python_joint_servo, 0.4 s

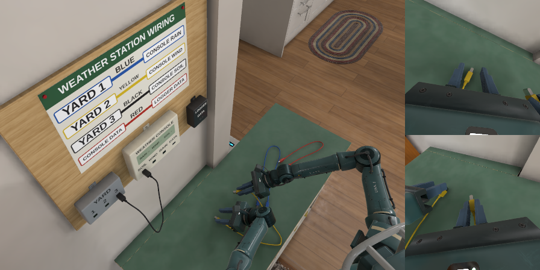R joints 97 60 -118 102 -82 13 -9, 567 -208 56, 60 56 -58, 68 -73 0, 12. L joints 85 -9 -105 74 -144 91 109, 567 -69 46, 78 26 -57, 31 -95 -1, 38. Torso joints 261. Base. Camera 257 415 1304, 39 -48 -79, -78 -63 -1
right.servo_j([1.701, 1.053, -2.064, 1.776, -1.438, 0.232, -0.162])
right.gripper.move(0.012)
left.servo_j([1.483, -0.154, -1.834, 1.286, -2.515, 1.583, 1.896])
left.gripper.move(0.038)
torso.move(0.261)
base.move(0.000, 0.000, 0.000)

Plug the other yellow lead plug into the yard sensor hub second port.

right.servo_j([1.704, 1.051, -2.070, 1.777, -1.454, 0.227, -0.148])
right.gripper.move(0.000)
left.servo_j([1.486, -0.116, -1.846, 1.347, -2.537, 1.539, 1.882])
